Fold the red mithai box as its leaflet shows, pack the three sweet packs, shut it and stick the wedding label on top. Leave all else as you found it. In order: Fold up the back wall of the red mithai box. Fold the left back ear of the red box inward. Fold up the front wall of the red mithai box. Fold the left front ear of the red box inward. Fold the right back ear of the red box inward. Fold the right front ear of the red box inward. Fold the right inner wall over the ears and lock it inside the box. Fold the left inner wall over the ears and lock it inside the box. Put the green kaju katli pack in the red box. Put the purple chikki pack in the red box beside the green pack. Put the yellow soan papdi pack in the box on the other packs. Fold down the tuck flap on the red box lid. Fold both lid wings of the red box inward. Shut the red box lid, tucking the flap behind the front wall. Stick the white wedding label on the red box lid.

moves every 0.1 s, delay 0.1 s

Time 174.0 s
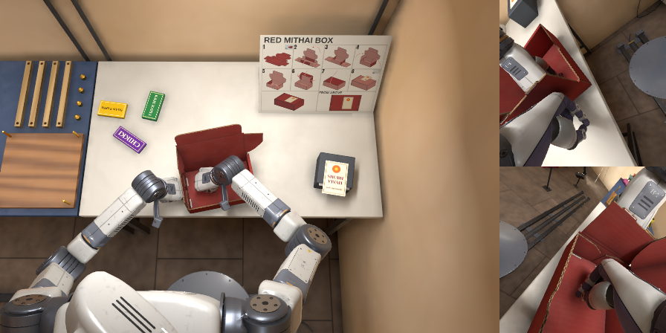C574 R468847332517599504401517502000t507548622i518543623m506543574r490540566l478539559e539780276 L429837322452588503414454478000t512462621i519442626m507455562r490457555l478458550e372791264

Lt504479492i502523489
Lt506466482i506534479m500500501l500500501
Lt506470483m500500498r500499499l500499499
Lt506479488i507520487m500500497r500499497l500499498
Lt507491495i504507496m500500497l500499498
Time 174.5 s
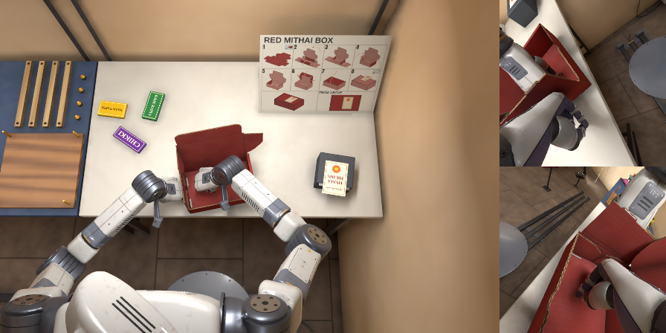C574 R468847332517599504401517502000t507548622i518543623m506543574r490540566l478539559e539780276 L429838322452588502414453478000t509446615i520462616m507456565r490458558l478459553e372791264

Lt504505503i501490506m500500497r500499498l500499498
Lt503512506i500484509r499499498l500499498
Lt501518508i498480509m500499497r499499498l500499498
Lt501516506i498485506m500500501r499500500l501500501
Lt502513504m500500503r500501503l501501503
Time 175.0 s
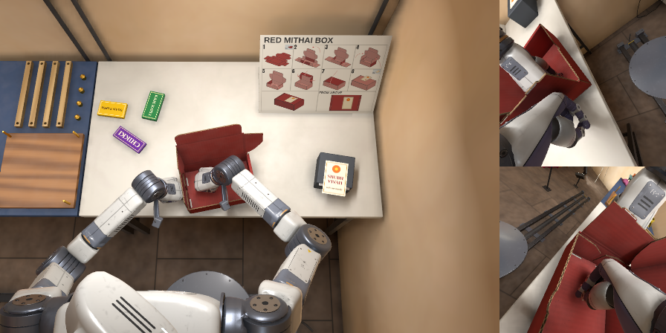C574 R468847332517599504401517502000t507548622i518543623m506543574r490540566l478539559e539780276 L429837322452588503414453478000t510452618i520452622m507455562r490457555l478457550e372791264

Lt501504501m500501505r500502504l501502504
Lt502486495i501515494m500501504r500501504l501502503
Lt505470486i504529484r500501502
Lt506465481i505533479m500500499r500500499l500500499
Lt506475486i505523485m500500497r500499497l500499498
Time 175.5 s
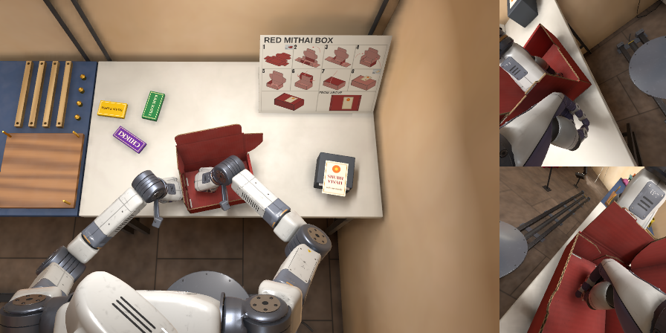C574 R468847332517599504401517502000t507548622i518543623m506543574r490540566l478539559e539780276 L429838322452588502414453478000t512456620i520450622m507456567r490458559l478460554e372791264

Lt507486493i505514493
Lt505501501i501493504m500500497r500499498l500499498
Lt504508505i500487507r500499498l500499498
Lt504515506i500482508m500499497r500499498l500499498
Lt502516506i499483507m500499499
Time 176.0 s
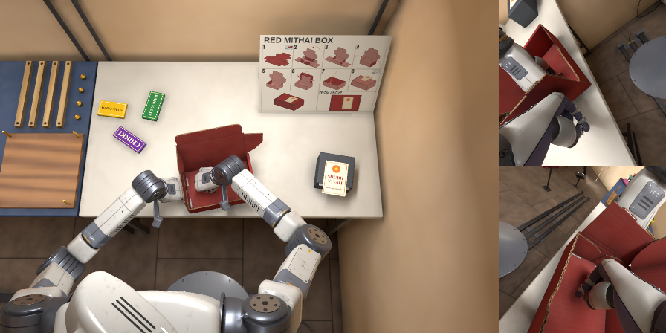C574 R468847332517599504401517502000t507548622i518543623m506543574r490540566l478539559e539780276 L429837322452588503414453478000t510448617i520459618m507456563r490457556l478458551e372791264

Lm500500502r500501502l501501502
Li500491503m500501504r500501503l501501503
Lt503486494i503514494m500501505r500501504l501501504
Lt505470485i505529484m500500503l501501502
Lt506466480i504532479m500499500r500500499l501500500
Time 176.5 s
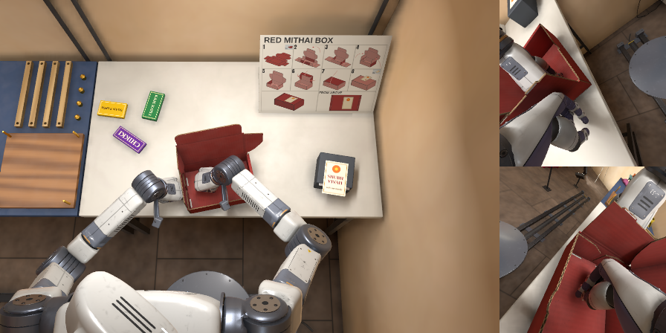C574 R468847332517599504401517502000t507548622i518543623m506543574r490540566l478539559e539780276 L429838322452588502414453478000t512460622i521445624m507456565r490458558l478459553e372791264

Lt506478488i503521487m500500497l500499498
Lt506493497i502504499m500500497r500499497l500499498
Lt504502502i501493505m500500497l500499498
Lt504508505i501487507m500500497r500499498l500499498
Lt503515507i500482508r500499498
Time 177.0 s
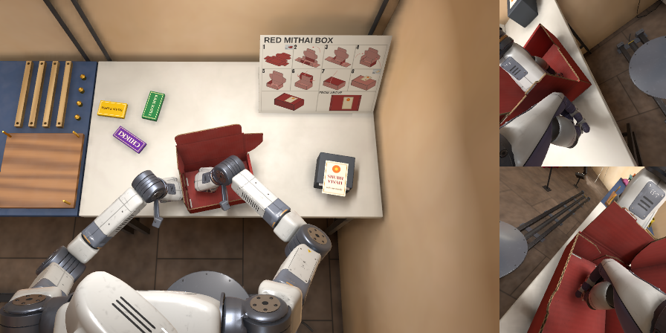C574 R468847332517599504401517502000t507548622i518543623m506543574r490540566l478539559e539780276 L429837322452588502414453478000t509447616i519461616m507455564r490457556l478458551e372791264

Lt502516506i500482507m500500499
Lt502514505m500500502r500501502l501501502
Li500493502m500501504r500502503l501502503
Lt502486494i502515494m500501505r500502504l501502504
Lt505469485i504530484m500500503l500501502
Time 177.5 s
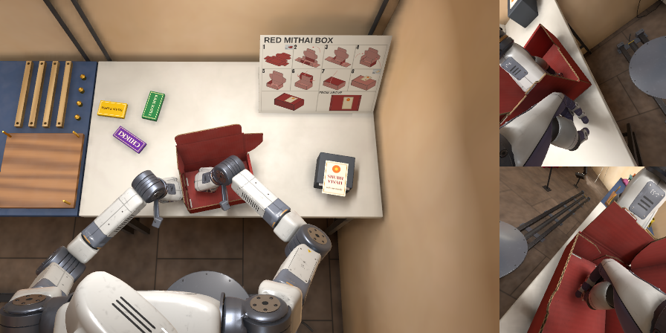C574 R468847332517599504401517502000t507548622i518543623m506543574r490540566l478539559e539780276 L429837322452588503414453478000t512463623i520442624m507455564r490458557l478459552e372791264

Lt506466480i503532480m500500499r500499500l500499500
Lt506478487i503520487m500500497r500499497l500499498
Lt506493497i503504499m500500497
Lt505501502i502494504m500500497r499499498l500499498
Lt504508505i501488506r499499498l500499498
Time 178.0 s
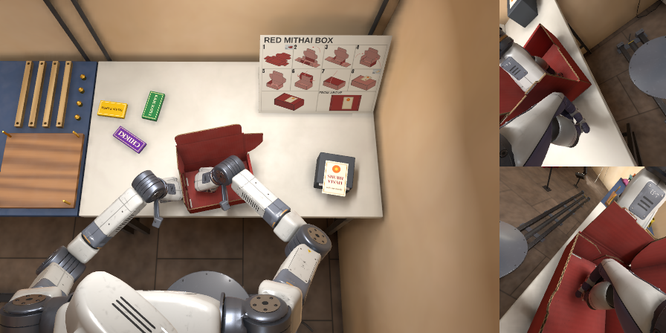C574 R468847332517599504401517502000t507548622i518543623m506543574r490540566l478539559e539780276 L429837322452588502414453478000t509446616i520462615m507455565r490458557l478459552e372791264

Lt503515506i500482507m500499497r500499498
Lt501516506i499483507m500500499r500499499
Li499487505m500501502r500501502l501501502
Li500493503m500501504r500501504l501501503
Lt502491496i502510496m500501505r500502504l501502504
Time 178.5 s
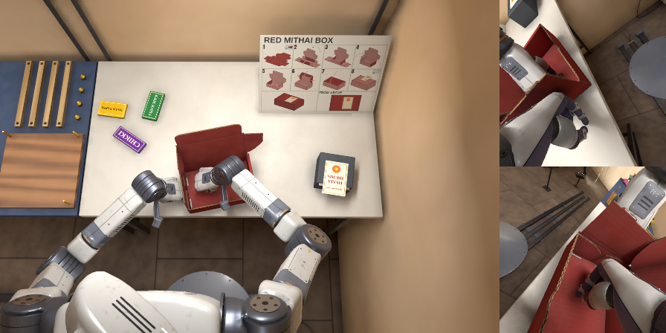C574 R468847332517599504401517502000t507548622i518543623m506543574r490540566l478539559e539780276 L429837322452588503414453478000t511461623i519444624m507455562r490457555l478458550e372791264

Lt504474488i504525487m500500503l501501502
Lt507465480i505533479m499500500r500500499l501500500
Lt506473484i505525484m500500497r500499498l500499498
Lt508486492i505511494m500500497r500499497
Lt505499500i502494504m500500497l500499498
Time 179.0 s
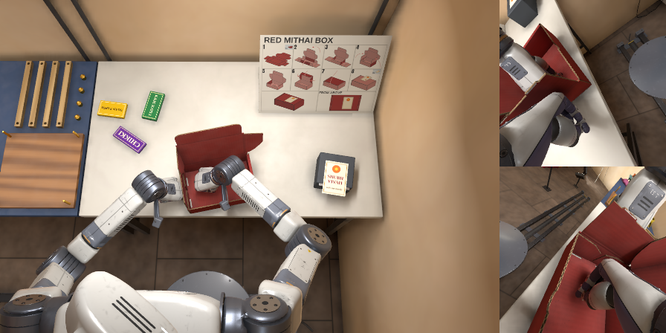C574 R468847332517599504401517502000t507548622i518543623m506543574r490540566l478539559e539780276 L429838322452588502414453478000t509445615i520464613m506455565r490458558l479459552e372791264

Lt504506505i501488507m500500497r500499498l500499498
Lt503513507i500483508r500499498
Lt501517508i499482508m500499498l500499499
Lt501515505m500500501r500500501l500501501
Lt502511503i500490503m500501503r500501503l501501503
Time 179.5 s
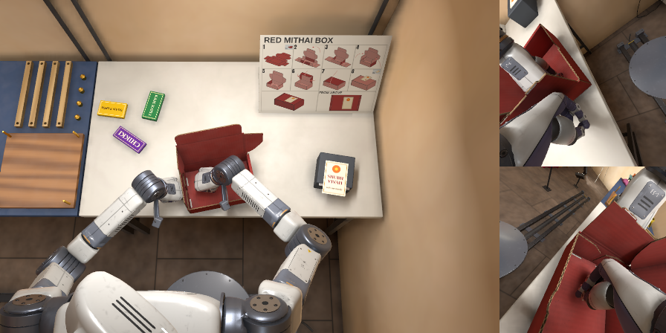C574 R468847332517599504401517502000t507548622i518543623m506543574r490540566l478539559e539780276 L429837322452588503414453478000t510456622i520448622m506455562r490457555l478458550e372791264

Lt502492496i501509496m500501505r500502504l501502504
Lt504474487i504525487l501501502
Lt507465480i505533480m500500501r499500500
Lt507472483i506525484m500500497r500499498l500499498
Lt508485492i505511494r500499497
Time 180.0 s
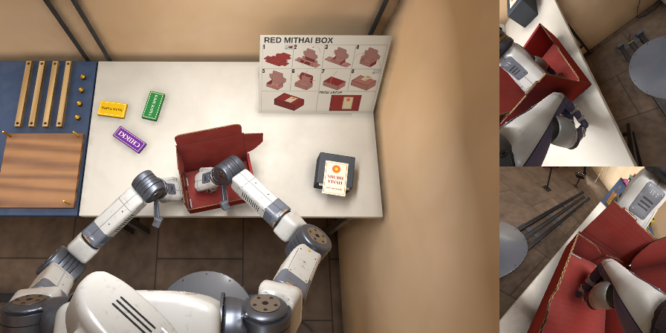C574 R468847332517599504401517502000t507548622i518543623m506543574r490540566l478539559e539780276 L429838322452588502414453478000t508451618i519456618m506456566r490459559l479460554e372791264

Lt505499501i502494504m500500497l500499498
Lt504506504i501488506m500500497r500499498l500499498
Lt503513506i500483507r500499498
Lt501517507i500482507m500499498
Lm500500501r499500501l501501501
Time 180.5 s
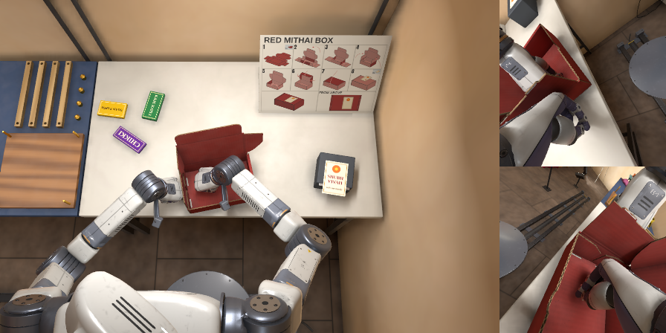C574 R468847332517599504401517502000t507548622i518543623m506543574r490540566l478539559e539780276 L429837322452588503414453478000t511448618i521456618m506455562r490457555l478458550e372791264

Lm500501504r500501503l501501503
Lt501499499i499501500m500502505r500501504
Lt503481492i502518493m500501504r500501503l500501503
Lt506467482i505531483m500500501r500500501l500500501
Lt506469481i502529482m500499498r500500499l500500499
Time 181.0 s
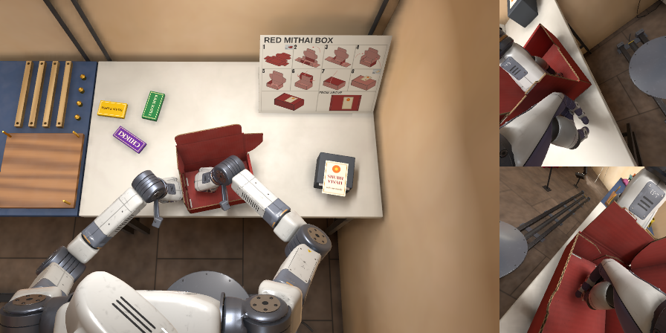C574 R468847332517599504401517502000t507548622i518543623m506543574r490540566l478539559e539780276 L429838322452588502414453478000t512457622i523448622m506456566r490458559l478459553e372791264

Lt504486492i501511494m500500497r500499497l500499498
Lt504498500i501502499m500500497l500499498
Lt505504503i502494503m500500497r500499498l500499498
Lt504511506i501487505r500499498l500499498
Lt503517508i500482507m500499497r499499498l500499498
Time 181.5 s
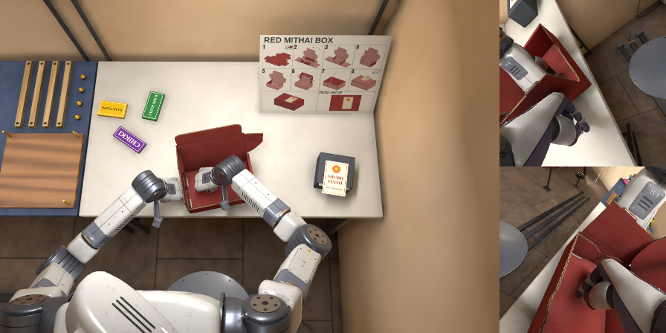C574 R468847332517599504401517502000t507548622i518543623m506543574r490540566l478539559e539780276 L429837322452588502414453478000t509446617i519460616m506455564r490457556l478458551e372791264

Lm501500500r499500500l501500500
Lt502513505i500488505m500501503r500501503l501501502
Lt502500499i500501500m500502505r500502504l501502504
Lt503480490i501520491r500501504
Lt506466480i505532481m500500501r500500501l501501501
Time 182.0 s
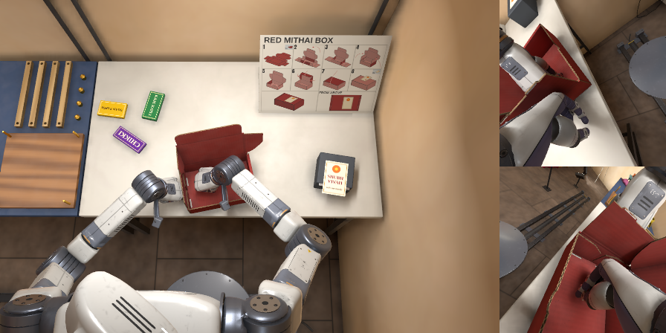C574 R468847332517599504401517502000t507548622i518543623m506543574r490540566l478539559e539780276 L429837322452588503414453478000t512461624i520443623m506456565r490458557l478459552e372791264

Li507527484m500499498r500499498l500499498
Lt507480490i506517491m500500497l500499498
Lt506499500i502496502m500500497r500499497l500499498
Lt504507505i500488506m500500497r500499498l500499498
Lt503513507i500483508r500499498
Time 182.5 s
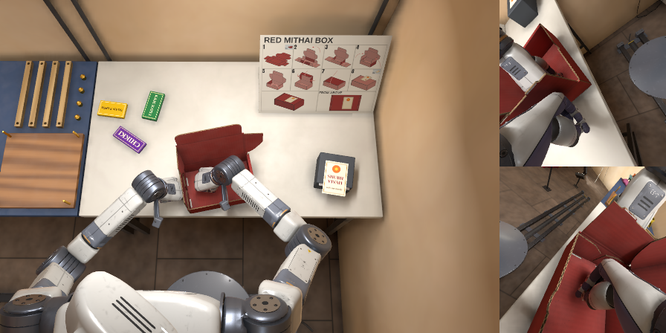C574 R468847332517599504401517502000t507548622i518543623m506543574r490540566l478539559e539780276 L429837322452588502414453478000t509447617i520462615m506455564r490457557l478458552e372791264

Lt501516507i499482508m500499498
Lm500500502r500501501l501501501
Li500490503m500501504r500501503l501501503
Lt502498499i501503499m500501505r500502504l501502504
Lt503480491i501521491r500501503
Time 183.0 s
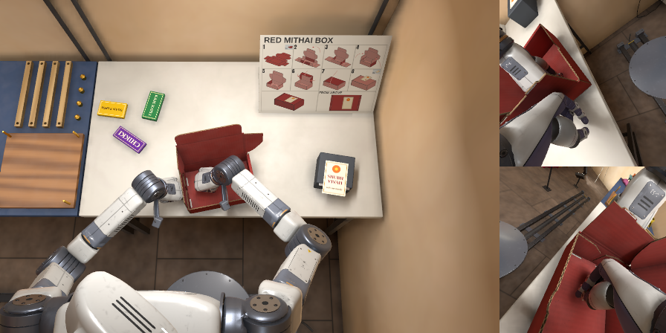C574 R468847332517599504401517502000t507548622i518543623m506543574r490540566l478539559e539780276 L429837322452588503414453478000t512462624i520442624m506455564r490458556l478459551e372791264

Lt506467481i505532482m500500501r500500501l500500501
Lm500500497r500499498l500499498
Lt506480489i506517490
Lt505497499i502498502r500499497l500499498
Lt504506504i501489506m500500497l500499498
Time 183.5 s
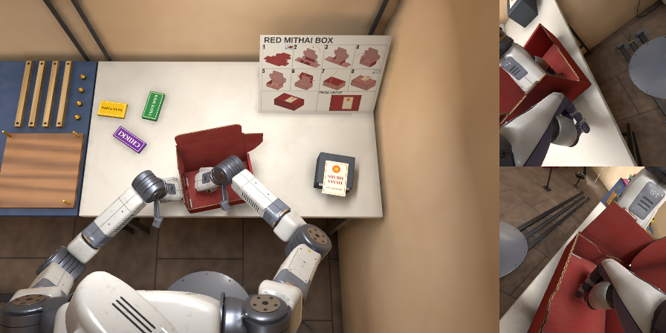C574 R468847332517599504401517502000t507548622i518543623m506543574r490540566l478539559e539780276 L429837322452588502414453478000t509446616i520463614m506455565r490458558l478459552e372791264

Lt503513506i500483508r499499498l500499498
Lt501516506i499483507m500499498
L500500501500499500500i500486506m500500501r499500500l500500501
L497496501499496498500t500514504i501487504m500501503r500502502l501502502
L493490500499493495500t502514502i500488502m500500505r500502506l501503505
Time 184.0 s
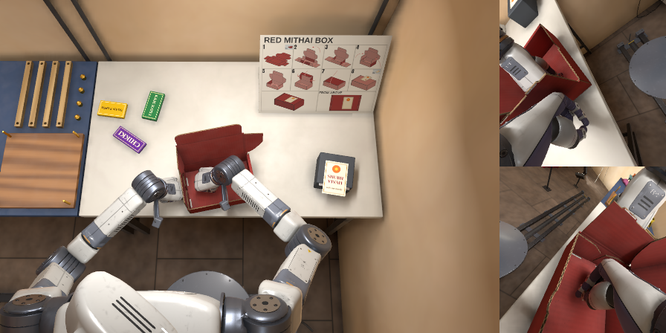C574 R468847332517599504401517502000t507548622i518543623m506543574r490540566l478539559e539780276 L429837322452588502414454478000t511461623i520443624m506455562r489457555l478458551e372791263

L489484499499489492500t502515501i498487501m500501508r501503507l501502507
L485480498500486490500r500501508l501501504
L483478497499485489500t502506500i498495500m500500505
L483478497499484488500t501507500i497494500m500500505r500500502l500500502e487502480
L486478498499484488500t501513500i497487500m500500505r500500501e491502481
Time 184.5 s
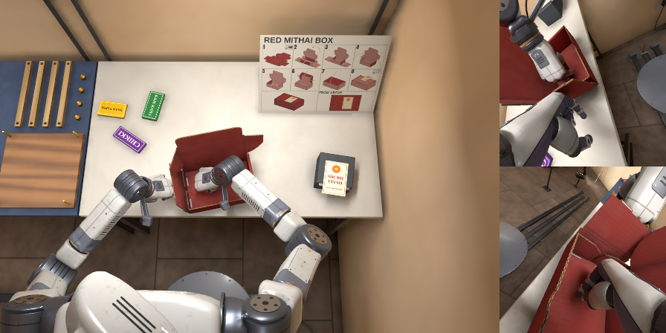C574 R468847332517599503401517502000t507548622i518543623m506543574r490540566l478539559e539780276 L424830320465593494414465463019t513477624i518429625m506456571r490460565l479461557e366791258

L490478499500484489500m500500502r500500501
L493476500500483490500t501508500l501500501
L495477500499483490500m500500499
L496476501499483490500t501500500i499500500
L497477501500483490500t501500500
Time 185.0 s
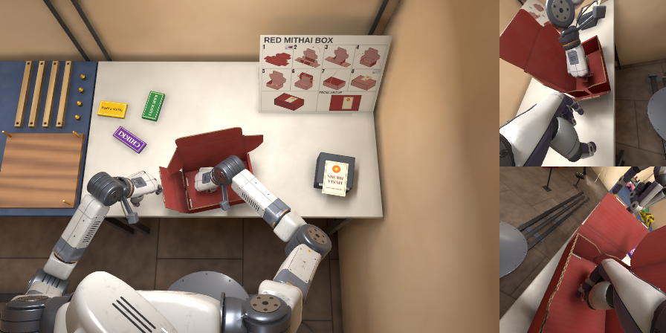C574 R468847332517599504401517502000t507548622i518543623m506543574r490540566l478539559e539780276 L420819319486598487422481440038t514490624i515417625m506456574r490460566l479461559e363792250

L497477500500483490500
L497477500500483489500
L498477500500483489500
L500478501500483490500t500505500i500495500
L507481501501483490500
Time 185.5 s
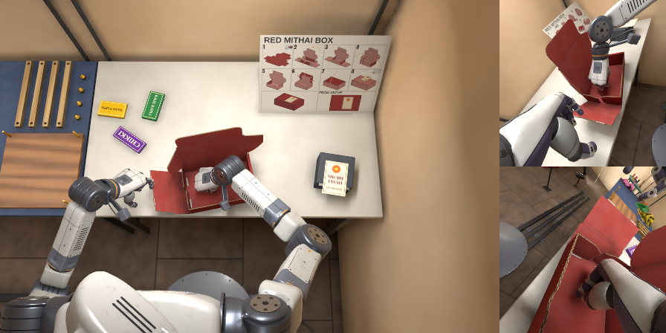C574 R468847332517599504401517502000t507548622i518543623m506543574r490540566l478539559e539780276 L419807319508599486440493420038t515490624i515417625m506456574r490460566l479461559e364793243

L515483501503484491500e524509486
L522486501504484491500
L526487502505483492500
L527489502505483492500e524506485
L527489502505484492500e515504488
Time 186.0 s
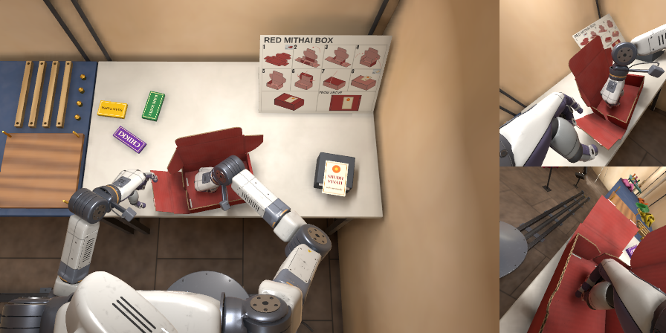C574 R468847332517599503401517502000t507548622i518543623m506543574r490540566l478539559e539780276 L429798319527596497467506406045t515494624i515412625m506456574r490460566l479461559e378798235

L522491502505486493500e505501493
L517493502504490494500e500501497
L509496502502494497500e499500499
hold
hold
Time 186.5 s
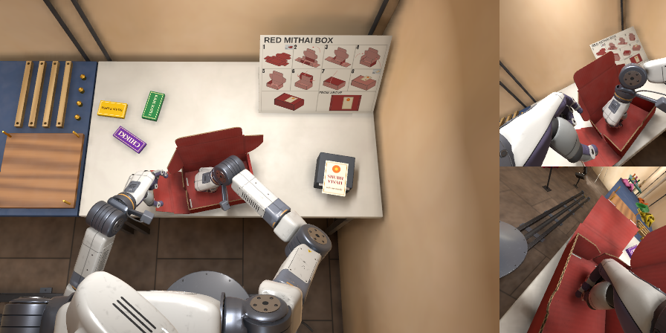C574 R468847332517599504401517502000t507548622i518543623m506543574r490540566l478539559e539780276 L437794320536593508485514402045t515494624i515412625m506456574r490460566l479461559e379798233

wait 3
L500502501
hold
L500502501
hold
hold
L501501502
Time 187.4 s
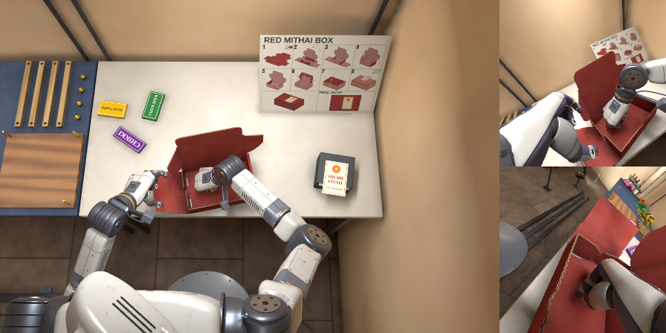C574 R468847332517599503401517502000t507548622i518543623m506543574r490540566l478539559e539780276 L437794320536593508486514402045t515494624i515412625m506456574r490460566l479461559e379798233

L504505507e493499508
L508509513e489498515
L511514519e494498517
L512517522500501500500
L504520521501502499500
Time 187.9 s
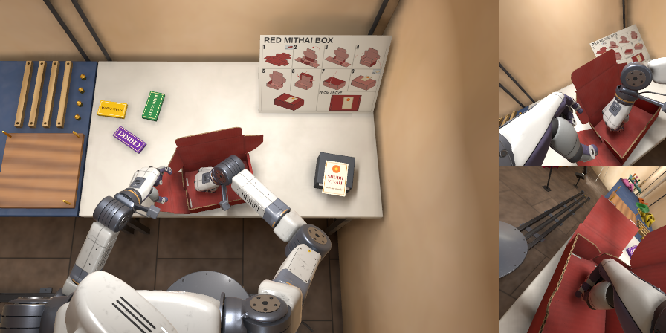C574 R468847332517599503401517502000t507548622i518543623m506543574r490540566l478539559e539780276 L440799326536593508485514402045t515494624i515412625m506456574r490460566l479461559e377797239

L493521518501504499500
L482517518502506498500
L476511520502507497500
L476507524502508496500
L479506528501509496500
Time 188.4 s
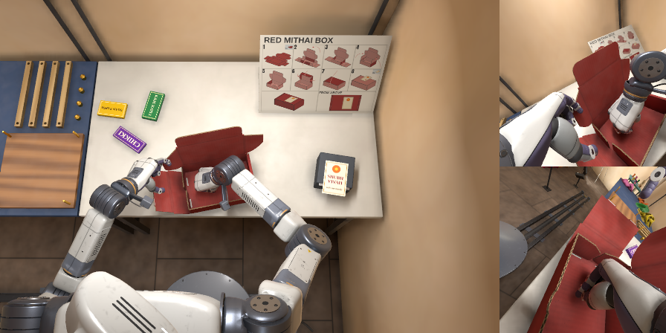C574 R468847332517599504401517502000t507548622i518543623m506543574r490540566l478539559e539780276 L435806333539592507477517404045t515494624i515412625m506456574r490460566l479461559e370795241

L485506532501510497500i500499500
L490506534501512497500
L498506532501513498500
L503504529501513499500
L507502522501511500500
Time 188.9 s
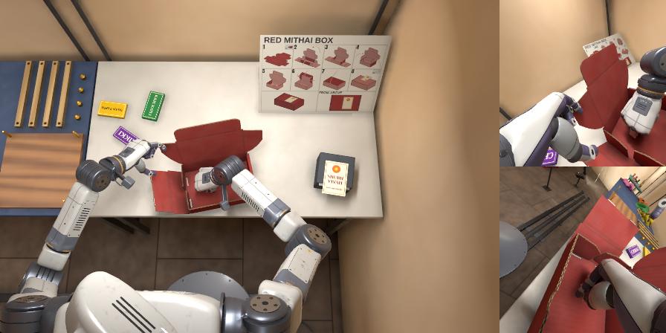C574 R468847332517599504401517502000t507548622i518543623m506543574r490540566l478539559e539780276 L430808348544590501460520410045t515495624i515413626m506456574r490460566l479461559e360789254

L507500515501508501500
L501498503502507503500i500496499
L492496492504507506500
L482495481507510509500i501495499
L477496474509512510500i500496500
